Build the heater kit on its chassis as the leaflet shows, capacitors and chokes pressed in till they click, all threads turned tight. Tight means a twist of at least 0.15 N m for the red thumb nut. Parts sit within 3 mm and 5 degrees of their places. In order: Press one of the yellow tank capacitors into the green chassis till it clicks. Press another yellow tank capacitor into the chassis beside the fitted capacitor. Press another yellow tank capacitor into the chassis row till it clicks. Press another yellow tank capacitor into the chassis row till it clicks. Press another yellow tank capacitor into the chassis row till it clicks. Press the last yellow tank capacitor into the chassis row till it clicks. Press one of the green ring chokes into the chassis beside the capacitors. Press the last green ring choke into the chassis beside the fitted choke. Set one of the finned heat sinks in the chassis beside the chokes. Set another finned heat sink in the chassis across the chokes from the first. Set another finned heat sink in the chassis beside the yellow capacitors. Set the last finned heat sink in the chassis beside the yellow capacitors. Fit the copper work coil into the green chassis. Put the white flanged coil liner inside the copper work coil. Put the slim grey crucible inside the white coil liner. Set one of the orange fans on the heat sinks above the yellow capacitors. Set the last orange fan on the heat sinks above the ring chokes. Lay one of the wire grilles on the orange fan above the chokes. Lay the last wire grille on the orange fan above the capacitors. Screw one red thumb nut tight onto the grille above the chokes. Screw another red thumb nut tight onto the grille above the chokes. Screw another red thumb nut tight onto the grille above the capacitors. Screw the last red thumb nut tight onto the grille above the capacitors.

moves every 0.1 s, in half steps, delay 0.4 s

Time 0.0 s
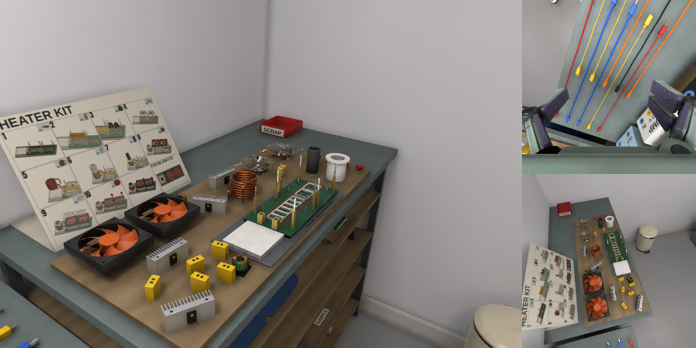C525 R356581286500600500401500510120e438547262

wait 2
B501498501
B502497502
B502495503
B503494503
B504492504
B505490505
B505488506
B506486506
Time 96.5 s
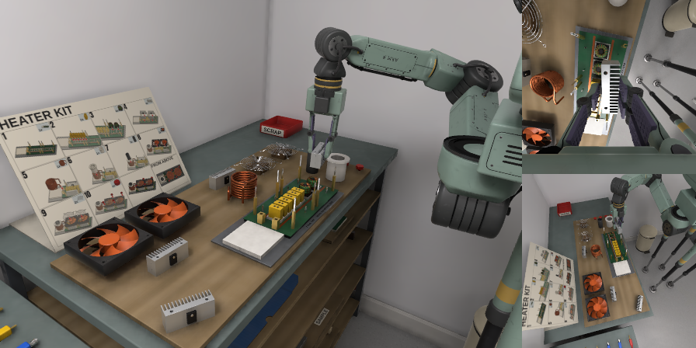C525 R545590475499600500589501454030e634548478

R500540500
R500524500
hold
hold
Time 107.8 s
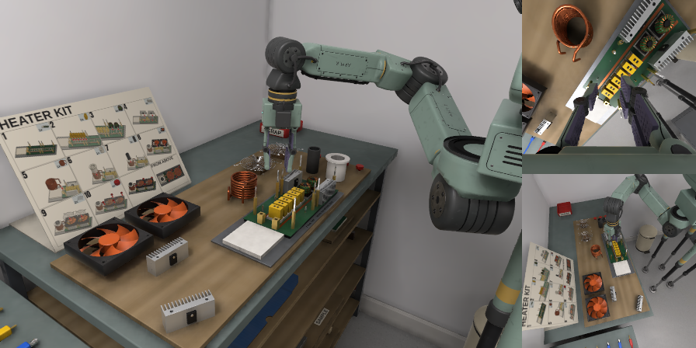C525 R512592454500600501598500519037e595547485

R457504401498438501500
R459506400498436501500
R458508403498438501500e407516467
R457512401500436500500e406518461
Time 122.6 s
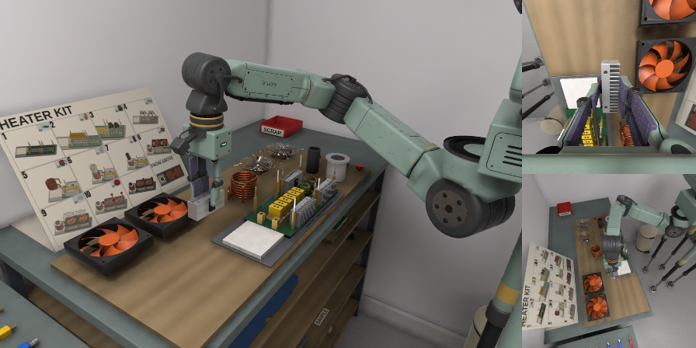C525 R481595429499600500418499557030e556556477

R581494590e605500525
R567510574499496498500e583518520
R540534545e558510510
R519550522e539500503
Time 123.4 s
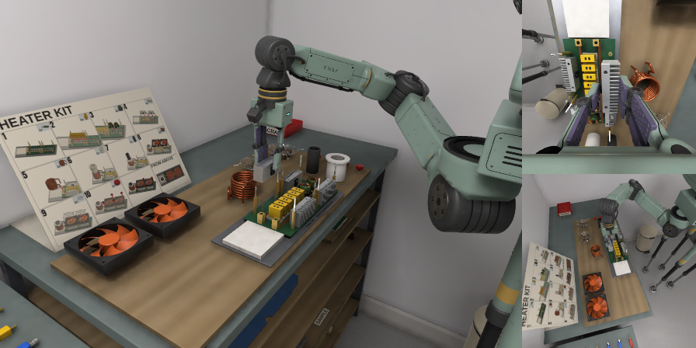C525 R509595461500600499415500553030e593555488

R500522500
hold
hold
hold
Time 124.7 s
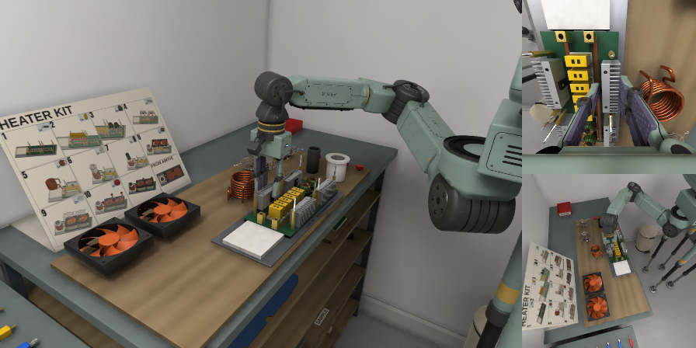C525 R509612461500600499415500553030e594562490

hold
R500500500500500500510
R500500500500500500507
hold
hold
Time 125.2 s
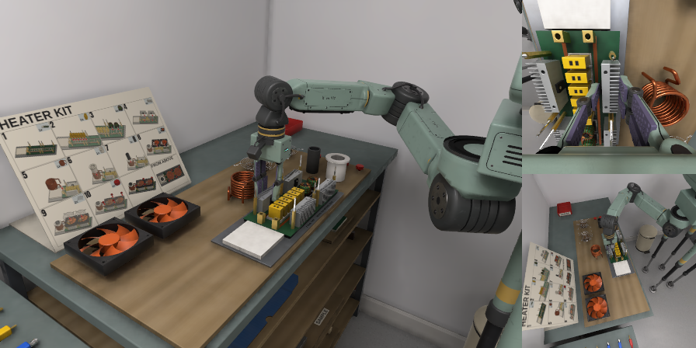C525 R509613461500600500415500553030e594563490

hold
hold
R500488500
R500476500
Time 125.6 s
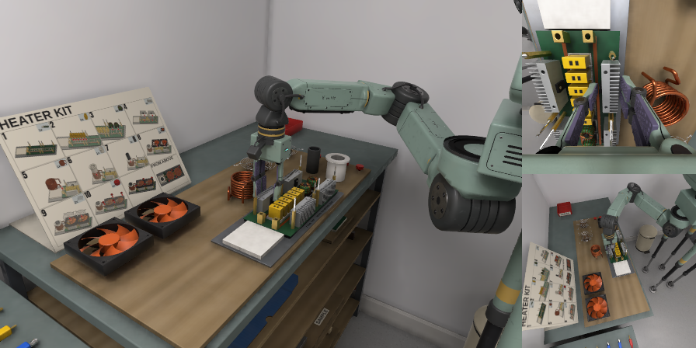C525 R509613461500600500415500553037e594563490

R500470500
R500472500
R500484500
hold
hold
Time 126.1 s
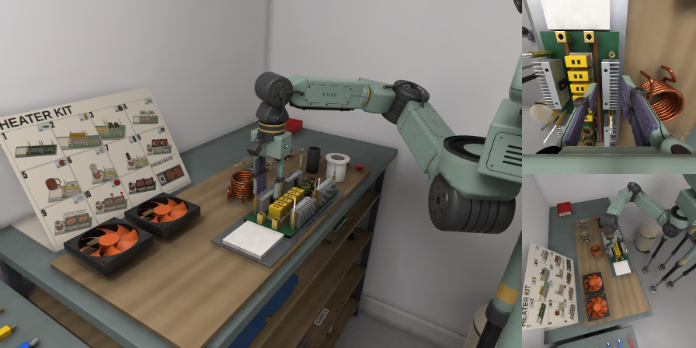C525 R509609461500600500415500553037e594561490

R498486501500508500540
R495472504500520500540
R492466511500544500540
R486470518500570500540
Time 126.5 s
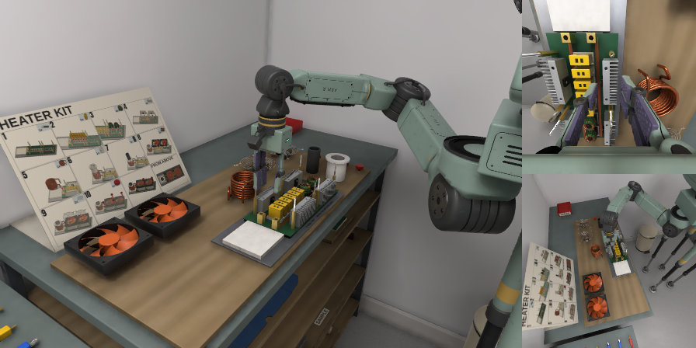C525 R509607461500600500415500553037e594560490

R482476522500588500537
R481480525500598500500
R481486525500602500500e490478489
R479488526500604500500e487492495
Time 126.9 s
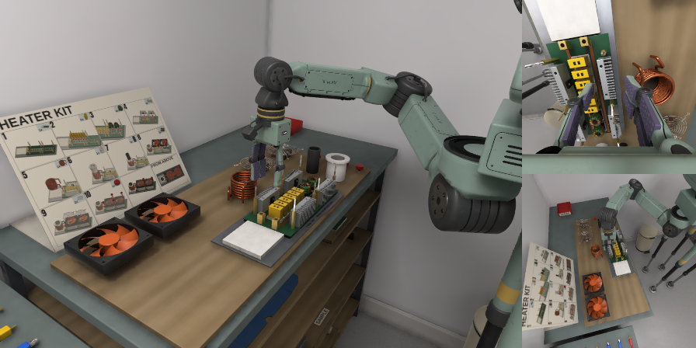C525 R508602463500600499435500576058e594555488

R479494526500604500500e485496496
R479496526502602499500e485504501
R481498525502604499500e484500499
R481500525500602500500e487494495
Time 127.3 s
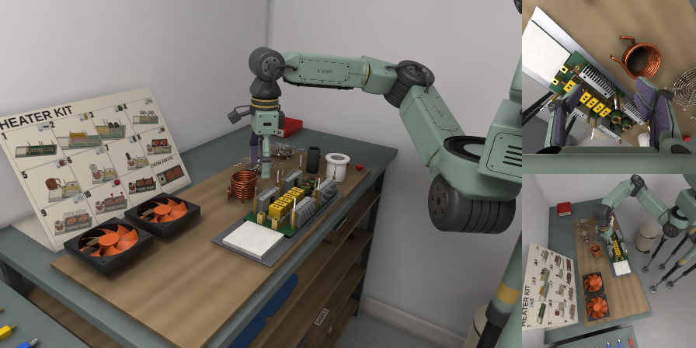C525 R504598468500600499500501600086e592550486

R481504525501604502500e487504500
R479506526501602502500e484504499
R479510526500604500500e482494495
R481514525500600500500e480508501
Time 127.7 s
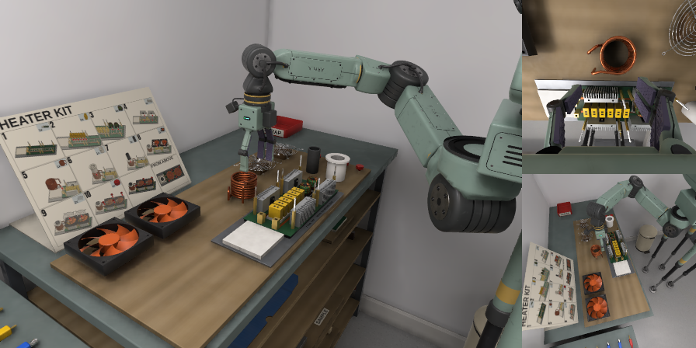C525 R500598473500600499567500574086e588549485

R484518521502588499500e485516505
R486524518500574500500e488512503
R491526513500552500500
R495524507501530502500
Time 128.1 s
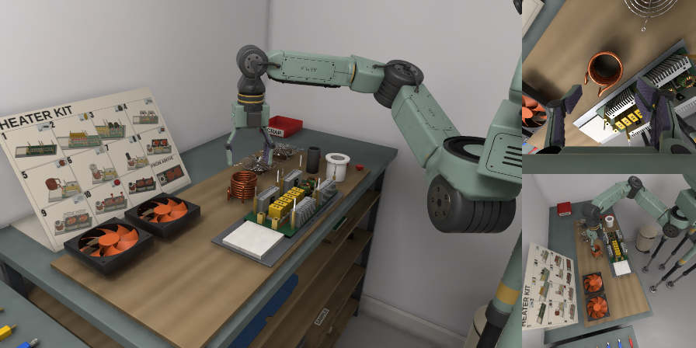C525 R495599479500600500599500510086e585550485

R497516504501512502500
R500506500500504500500
hold
hold
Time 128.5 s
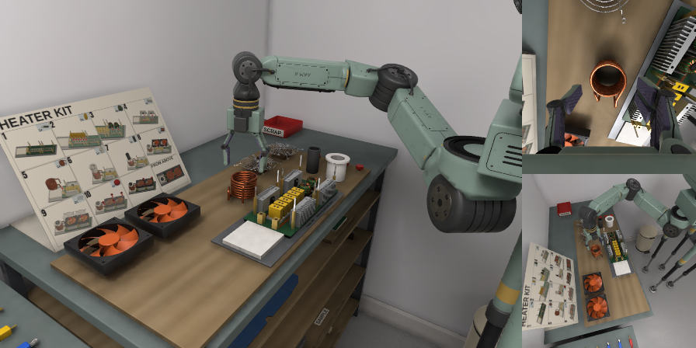C525 R493605481500600500596500471086e583552486

R498516501500498500500
R498532501
R498542501500498500500
R500536500
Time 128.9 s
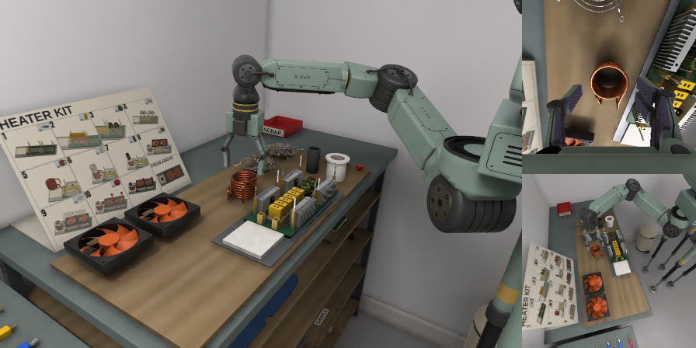C525 R493605481500600500595500469086e583552486

R502524499
hold
hold
hold
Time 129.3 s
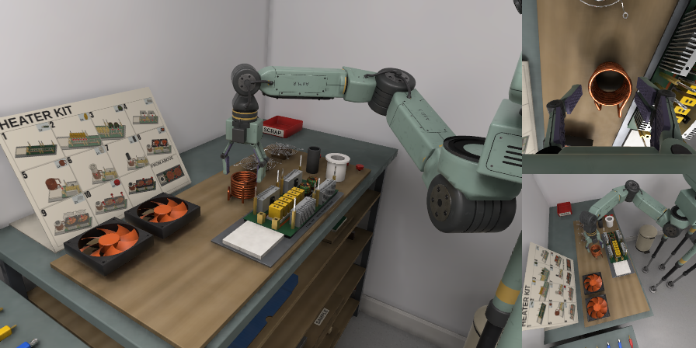C525 R493612482500600500596500471086e583555487

R500500500502500499475
hold
hold
hold
hold
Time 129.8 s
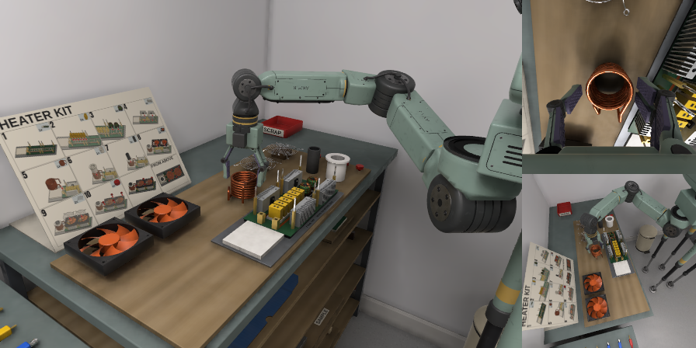C525 R493614482500600500596500470086e583555487

hold
hold
hold
hold
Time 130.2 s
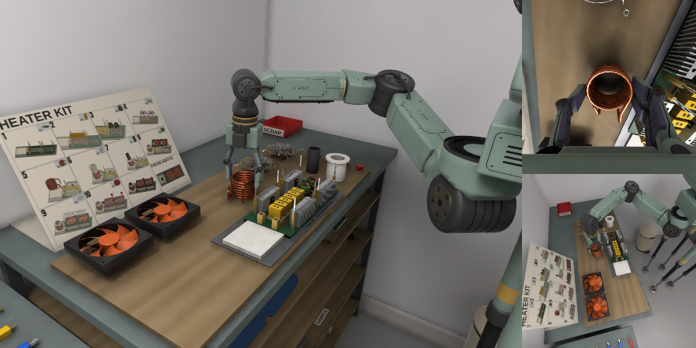C525 R493614482500600501596500471072e583555487

hold
hold
hold
R500482500
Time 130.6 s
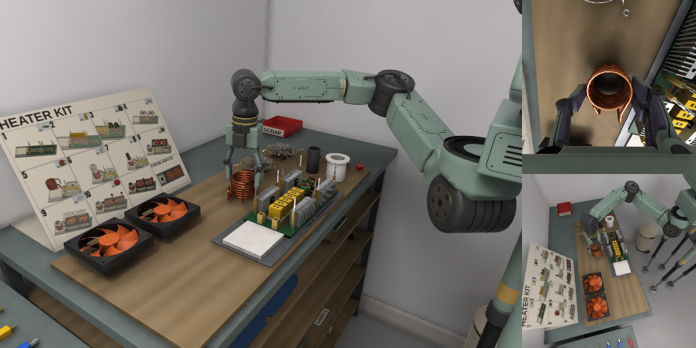C525 R493614482500600501596500470071e583555487

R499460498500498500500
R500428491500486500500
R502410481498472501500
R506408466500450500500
